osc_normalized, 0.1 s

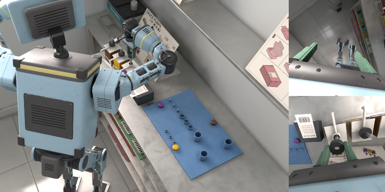R 484 -239 230, 0 0 -100, 63 78 0, 40. L 358 243 408, 0 0 -100, 0 -100 0, 110. Base. Camera -948 -633 1578, 64 14 -76, 22 -97 1

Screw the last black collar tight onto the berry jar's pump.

[0.000, 0.004, -0.050, 0.000, 0.000, 0.000, 0.37, 0.000, 0.000, 0.000, 0.000, 0.000, 0.000, -1.00, 0.000, 0.000, 0.000]
